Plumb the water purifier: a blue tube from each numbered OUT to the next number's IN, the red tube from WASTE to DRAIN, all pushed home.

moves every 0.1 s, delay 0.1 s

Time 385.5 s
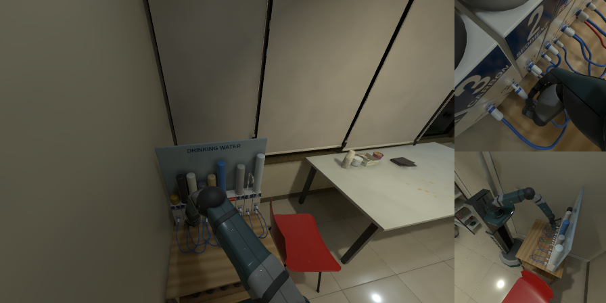C532 R437726390429571504568567529000t518539607i519555609m506544568e487601334

R496496501t501505497
R496494501t501506497i501495497
R496493502m500500499
R497495503502498501500m500500498
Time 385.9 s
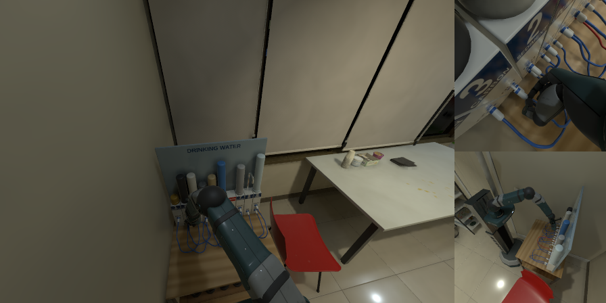C532 R437725390429570504569567528000t518539607i519555609m506544568e487600333

R497497504503499502500t501505497i501496497m500500499
R497498504503499502500
Rm500500501
hold
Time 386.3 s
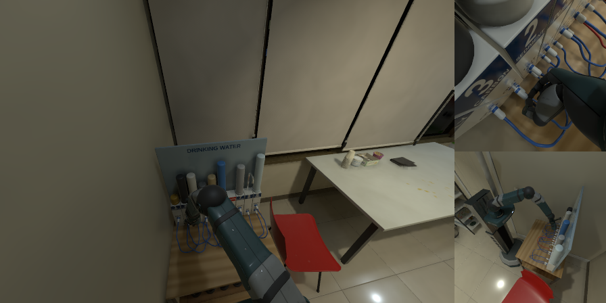C532 R437724391428569506567568530000t518539607i519555609m506544567e488599333

hold
R496497505499500499500
R496496507498502499500
R496497508501502502500
